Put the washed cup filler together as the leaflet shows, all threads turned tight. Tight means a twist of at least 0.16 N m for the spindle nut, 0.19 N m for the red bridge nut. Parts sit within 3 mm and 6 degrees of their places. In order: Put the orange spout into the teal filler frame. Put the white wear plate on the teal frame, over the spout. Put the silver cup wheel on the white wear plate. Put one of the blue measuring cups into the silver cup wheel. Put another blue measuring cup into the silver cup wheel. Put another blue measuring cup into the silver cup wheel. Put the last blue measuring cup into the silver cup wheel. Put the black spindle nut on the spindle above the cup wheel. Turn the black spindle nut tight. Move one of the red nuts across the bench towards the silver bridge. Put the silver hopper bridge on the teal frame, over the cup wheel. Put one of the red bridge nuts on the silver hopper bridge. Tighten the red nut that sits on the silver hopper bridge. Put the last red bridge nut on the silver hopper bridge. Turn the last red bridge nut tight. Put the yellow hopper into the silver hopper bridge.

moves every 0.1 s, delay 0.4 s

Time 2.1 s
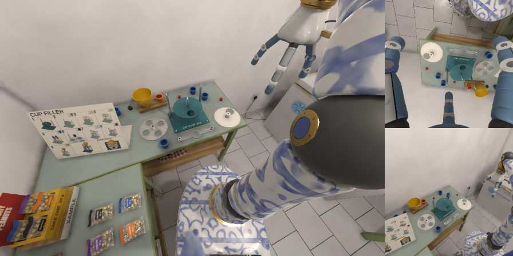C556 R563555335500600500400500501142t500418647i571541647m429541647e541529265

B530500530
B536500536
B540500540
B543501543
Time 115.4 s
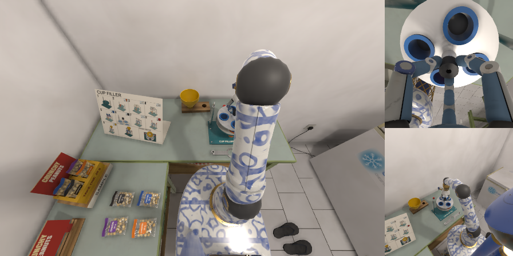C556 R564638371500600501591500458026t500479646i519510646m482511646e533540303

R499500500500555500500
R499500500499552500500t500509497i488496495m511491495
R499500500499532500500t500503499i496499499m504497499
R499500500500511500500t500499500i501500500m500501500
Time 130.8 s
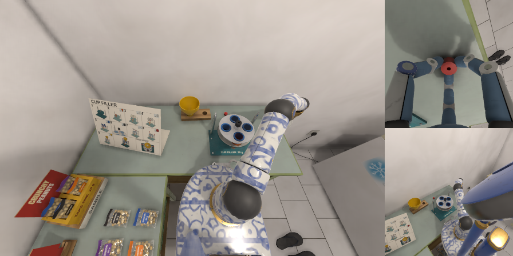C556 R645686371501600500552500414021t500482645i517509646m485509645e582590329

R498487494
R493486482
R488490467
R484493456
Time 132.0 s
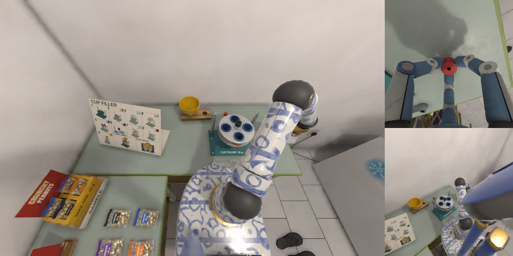C556 R632679334501600501551500414021t500481645i517509646m485509646e573561318

R491500473
R496500486
hold
hold
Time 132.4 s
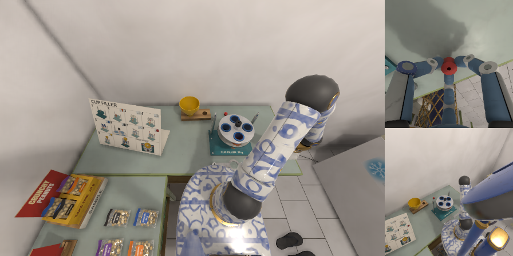C556 R624679313501600501550500413021t500481645i517509646m485509646e573552308

hold
R501509500
R501517500
R501518500
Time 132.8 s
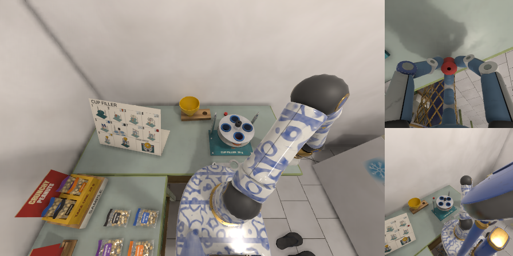C556 R623679309500600500550500413021t500481645i517509646m485509646e573551306

R500513500501500499500t500508497i488493494m510493495
R500507500t500503499i496498498m504498498
Rt500499500i501500500m500501500
Ri501501500m499501500
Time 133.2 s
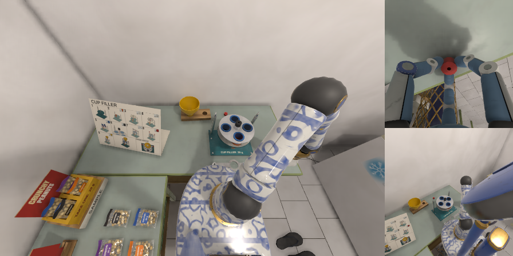C556 R623685309500600500550500413021t500481645i517509646m485509646e577555308

Rt500498499i502501500m498501500
Rt500498500i502502501m498502501
Rt500494500i506504501m493504501
Rt500491501i508505501m490506501
Rt500490502i510506502m489507502
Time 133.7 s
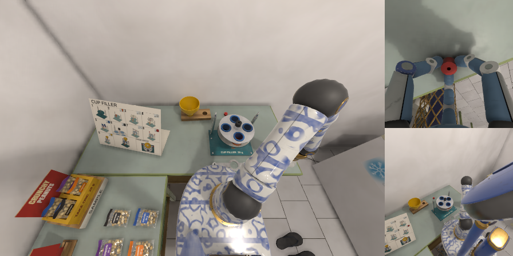C556 R624686310501600501550500413024t500479645i518510645m484509645e578555308

Rt500491502i509506502m489506502
Rt500493501i508505502m491505502
Rt500494501m492504502
Rt500501500i499500500m499500501
Rt500509498i491495497m508495498
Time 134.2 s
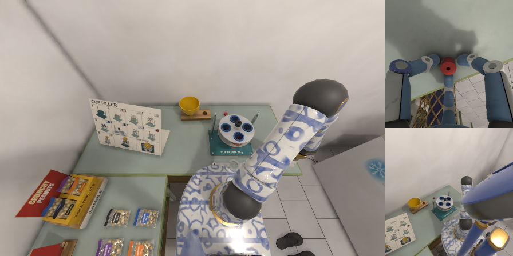C556 R624686310501600501550500413038t500472646i523513646m477513645e578555308

Rt500515496i484491494m515491495
R499501500t500514496i484491494m516491494
R499492500i490494496m511494496
R498482500t500491503i511506505m490506504
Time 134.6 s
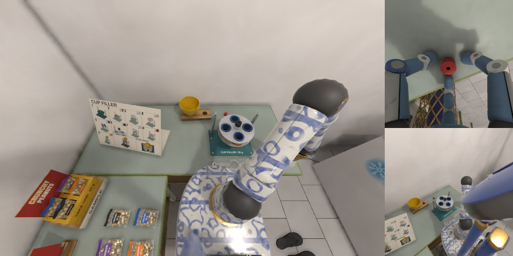C556 R624686309501600501550500413043t500470646i524514646m475515645e578555308

R492476500t500490503i513507505m488507505
R492484501t500489504i514508505m487508505
R496494500t500497501i505503501m495503501
Rt500501500i500500499m500500499
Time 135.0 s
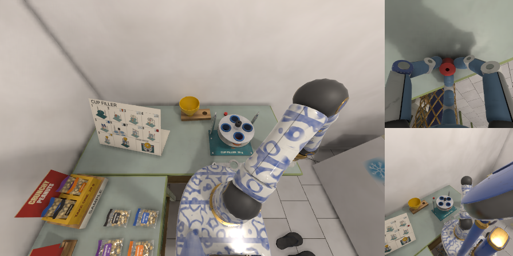C556 R623684309501600501550500413022t500479644i515509643m484509643e575553307

Rt500503499i497498499m503498499
hold
R495495500
R489487501
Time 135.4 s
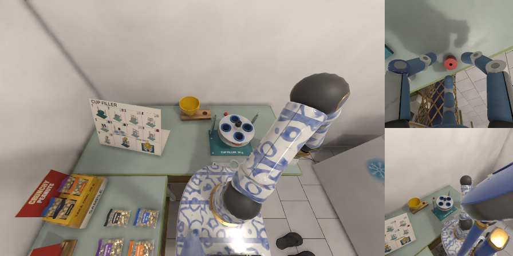C556 R621678309501600501550500413047t500469648i528516647m473516647e572550306

R479481501
R469478502
R461486502499500501500
R454498502
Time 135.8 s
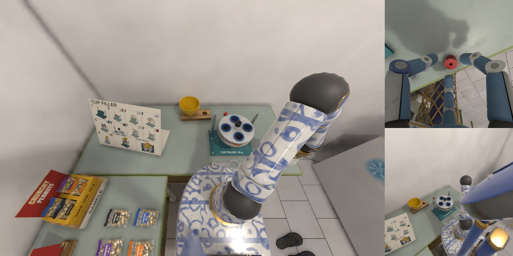C556 R619677310501600501550500413042t500471647i525514647m475514647e569548304

R459505502
R471506501
R484504500
R494501501
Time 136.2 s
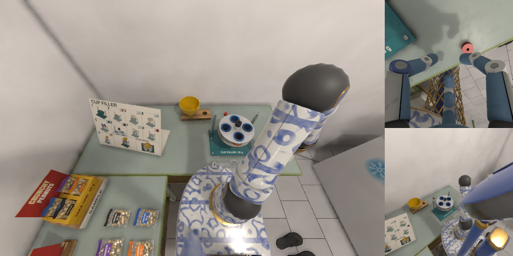C556 R602670311501600500550500413041t500471647i525514647m475514647e556540299

hold
hold
R500509499
R500517499
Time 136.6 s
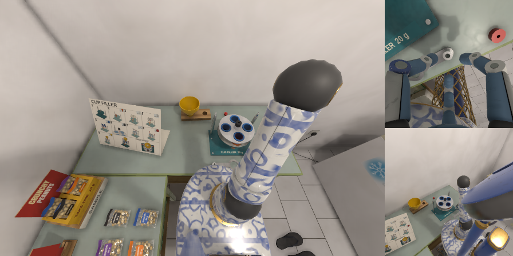C556 R594672311501600500550500413041t500471647i525514647m475514647e553539299

R501521499
R500520499
R500519499
R500516500
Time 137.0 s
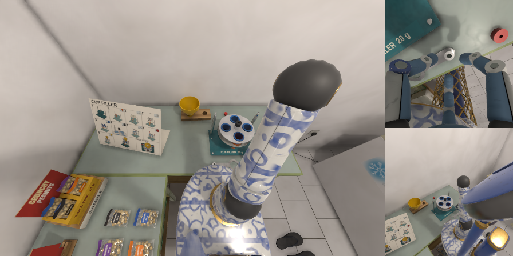C556 R593675311500600500550500413041t500471647i525514647m475514647e556541301

R500509500
hold
hold
Rt500503500i497499500m503498500
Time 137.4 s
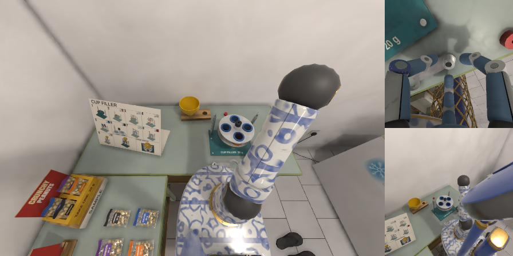C556 R593684311500600500550500413041t500471647i525514647m475514647e563546305

Rt500509500i493496500m507496500
Rt500512500i489494500m511494500
Rt500513500i489494500m511494500
Rt500502499i498499499m502499499
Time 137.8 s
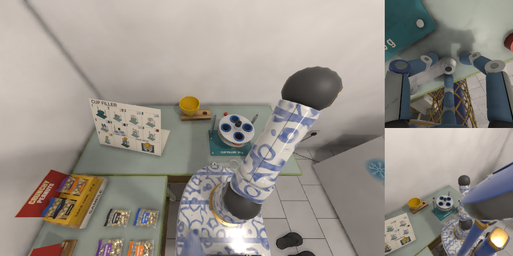C556 R594685311500600500550500413041t500471647i525514647m475514647e564546305

Rt500504497i495497496m507496496
Rt500508495i490494494m512493493
Rt500507497i492495496m510494495
hold
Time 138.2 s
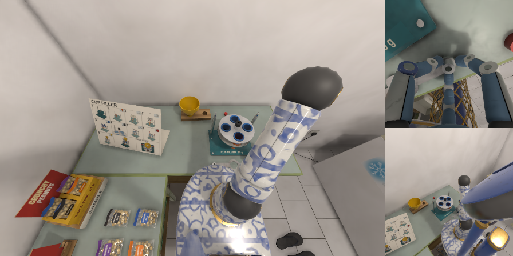C556 R593685311500600500550500413020t500483647i515509647m483510648e564546305

hold
R500491500
R501484500
R504483499
R510487499
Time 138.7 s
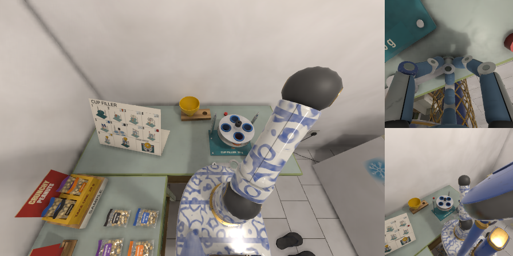C556 R593685311500600500550500413019t500482646i514508645m485511646e564546305

R518492499
R524497498t500509496i493496496m510492494
R528499498t500510495i492495495m511491493
R528499498t500510495i492495495
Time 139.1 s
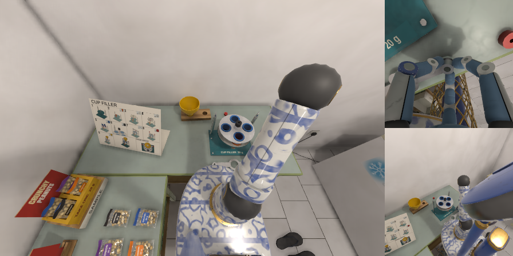C556 R595679311500600500550500413018t500482646i512507645m485511646e559543303

R527499498
R526500497
R527500497m511493494
R527499498
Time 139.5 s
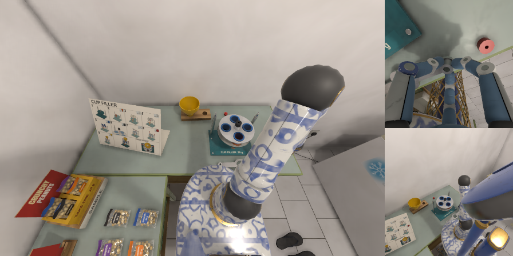C556 R605678310500600500550500413016t500482646i512507644m486510646e564545304

R527499498
R526499498
R525499498
R522499498
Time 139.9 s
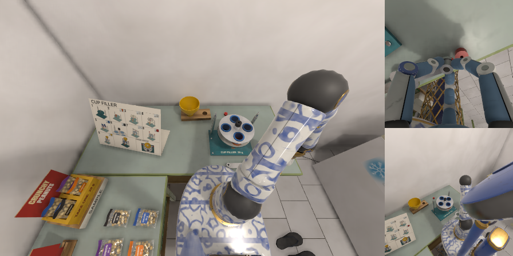C556 R617678308500600500550500413015t500483646i511507644m486510645e571549305

R513499499
hold
hold
hold
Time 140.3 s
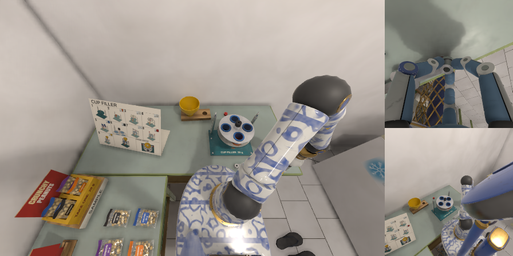C556 R629678307500600500550500413015t500483646i511507644m486510645e576553306

hold
R499504500
R499509500t500507497i495496497m508495496
R500507500t500502499i498499499m503498499
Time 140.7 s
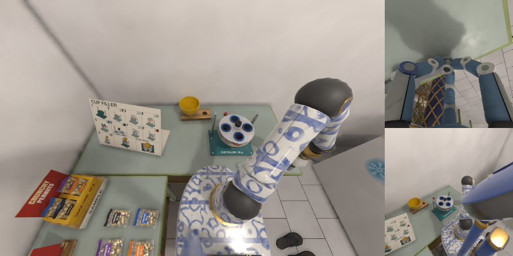C556 R631678307500600500550500413015t500483646i511507644m487510645e577553306

Rt500499500i500501500m499500500
Rt500498500i500501500m498501500
Rt500498500i501501500m497501501
Rt500498500i502501500m497502501
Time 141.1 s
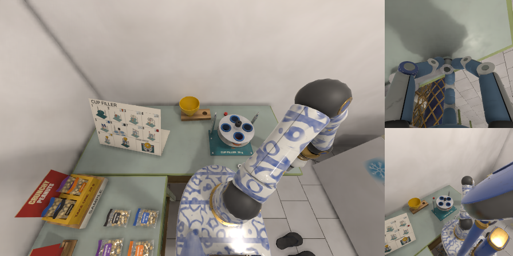C556 R630680307500600500550500413016t500483646i512507644m487510645e578554307

Rt500495500i506503500m493504502
Rt500490500i510506501m486507502
Rt500492500i510506502m484507503
Ri508504502m484507503
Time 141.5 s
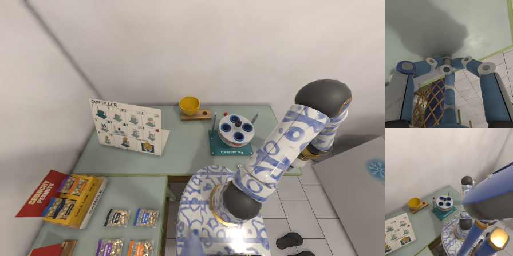C556 R630680307500600500550500413019t500480646i513508644m486510644e578554307

Rm495502501
Ri503501501m501499500
Rm504498500
hold
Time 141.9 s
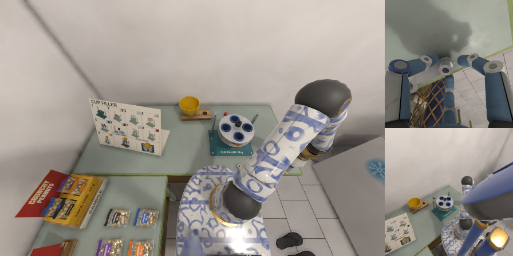C556 R630681307500600500550500413043t500471646i523514646m472516647e578555307

hold
hold
R500490500
R499479500500499500500t500497501i503502500m498501500
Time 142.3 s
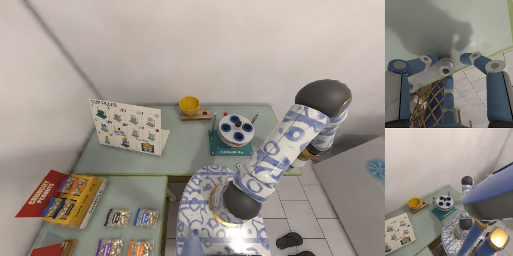C556 R630681307500600500550500413044t500471646i526515647m474515647e578554307

R492472499500495499500t500491501i508505500m493504500
R484472500500489499500t500486501i512507500m488507500
R471481500499482497500t500483500i515509500m485509500
R459493499498476496500t500484500i514508500m486508500
R451500500498473496500
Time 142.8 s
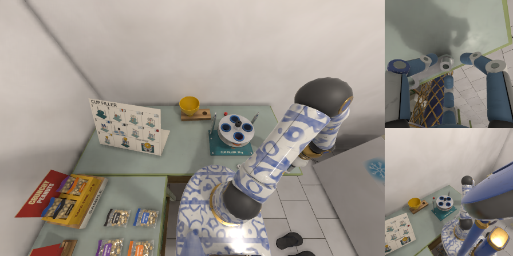C556 R630675307501600500551500414046t500469647i527516647m473516647e573550304

R451503500498474496500
R461504499499483497500
R473503499499492499500
R487501500
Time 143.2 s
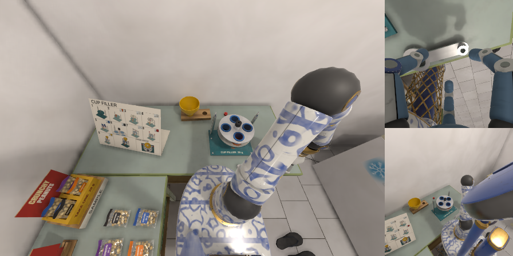C556 R616668307506600500574496433083t500450647i543525647m458525647e561540297

hold
R500500500
hold
R500502500
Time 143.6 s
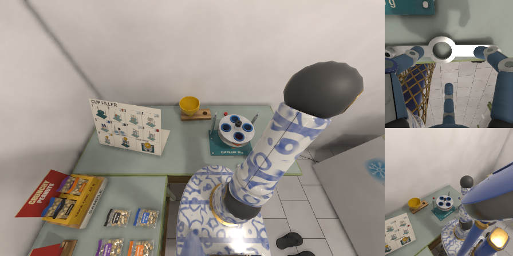C556 R601669307510600500587491451089t500447647i546526647m455526647e554537293

R499511501
R499520502499500500500
R500524502
R500523501
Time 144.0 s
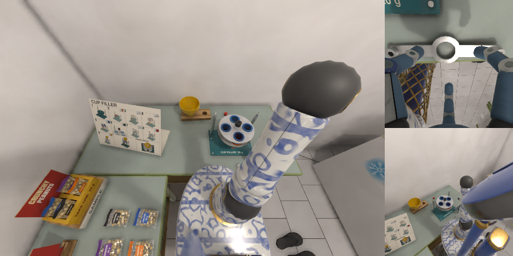C556 R600669307509600500587492451089t500447647i546526647m455526647e555537294

R500521500
R500519500
R500511500
R500503500
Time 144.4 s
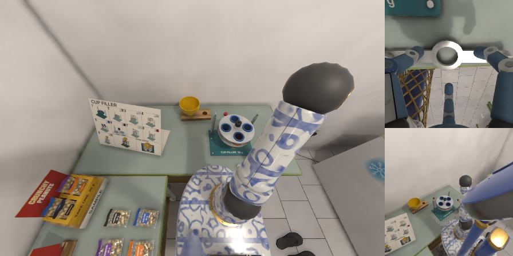C556 R600678308509600498587491451089t500447647i546526647m455526647e562542300

hold
Rt500502500i498499500m502499500
Rt500508500i493496500m507496500
Rt500511500i490494500m510494500
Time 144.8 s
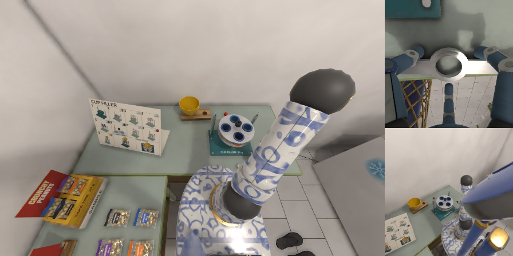C556 R600685308509600499587491451090t500447647i546526647m455526647e568545302

Rt500511500i490494500m510494500
Rt500512500i490494500m510494500
Rt500512500i489494500m510494500
Rt500504498i495497498m506496498
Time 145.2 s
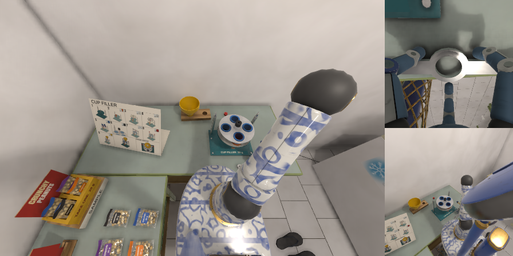C556 R600685308509600499587491451077t500453647i541523647m460523647e568545302

Rt500508497i489494497m513492496
Rt500512496i484491494m519489493
Rm518489494
hold
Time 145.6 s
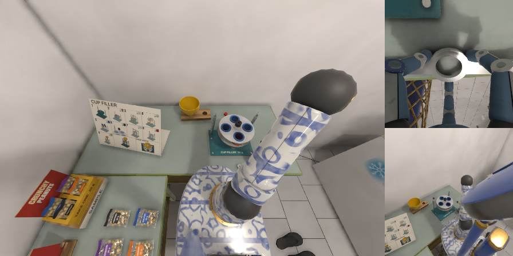C556 R600685308509600499587491451064t500461648i534520648m465521648e568545302

hold
R499487500
R499473501499497500500
R497458503499488500500
R496446507498478501500
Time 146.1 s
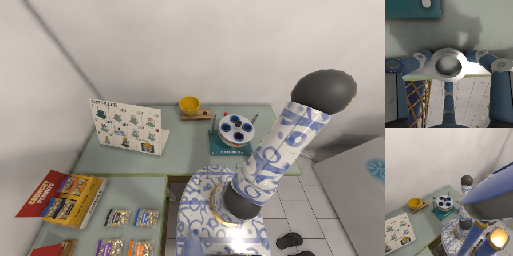C556 R600685308509600499587491451062t500460647i533519646m466520647e568545302

R494446509497470501500
R493453511497464501500
R493460513497461502500
R493465514497461502500
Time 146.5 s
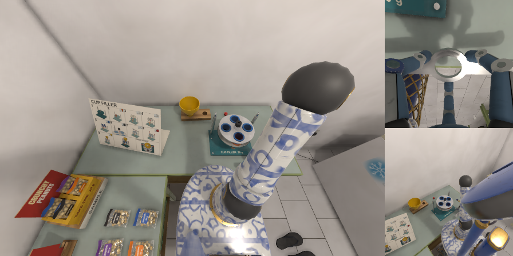C556 R599668310509600499594491468062t500460647i533518646m466520647e553536293

R491469515497462501500
R491472516497462501500
R490474517498461502500i485494496m517489495
R490476517498462502500
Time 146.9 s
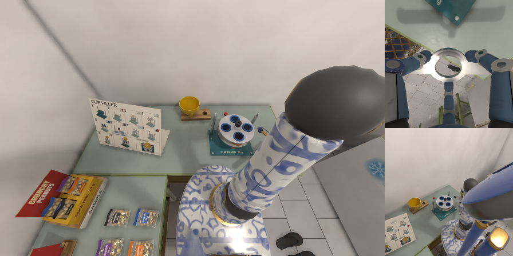C556 R595650315507600499597494524062t500460647i533518646m466520647e546531277

R490478517499462502500
R489480519499462502500
R487481520499462502500
R486482521499461501500
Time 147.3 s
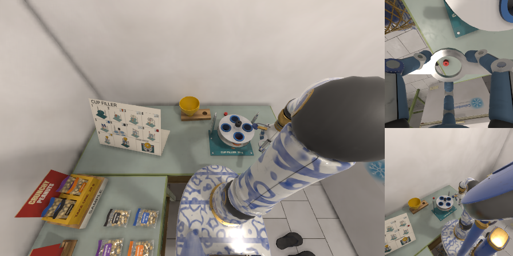C556 R591638322505600499568497574062t500460647i533519646m465520647e545530271

R486484523499462501500
R486486525500462502500
R484488527500461502500
R483489528500461501500
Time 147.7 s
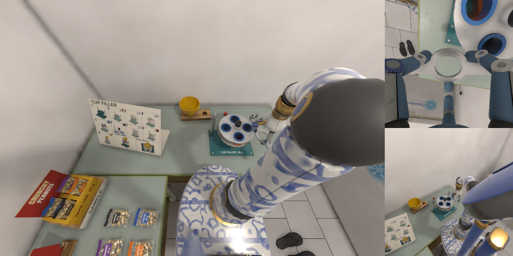C556 R585629333503600500508500600062t500461647i533519646m465520647e544529271

R480491531500462501500
R478492535501462502500
R475495541501465502500
R473499543501471501500
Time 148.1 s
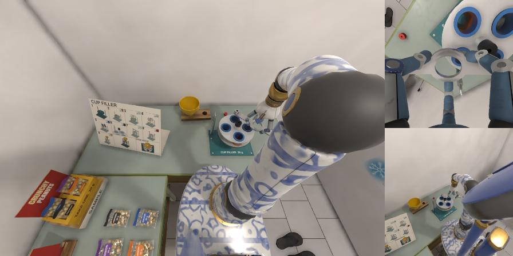C556 R579625343501600500457501590062t500461647i533519646m465520647e543530276

R479506534501482500500
R487511520501492501500
R495508508501497501500
R499502502
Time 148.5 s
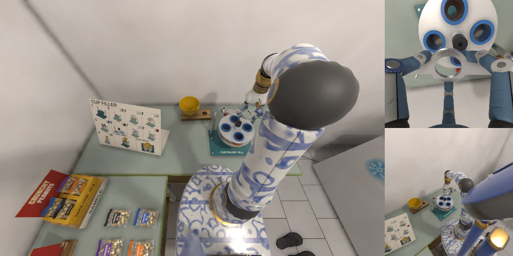C556 R568624361499600500418500557062t500461647i533519646m465520647e542533288

hold
hold
hold
hold
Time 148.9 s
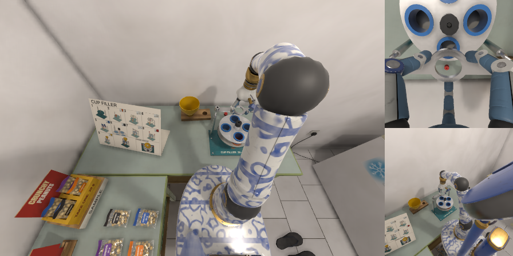C556 R564627366499600500413499550062t500461647i533519646m465520647e541535293

R500504499500499499500
R499510499500498498500
R499513500500499498500
R499513500
R499512499
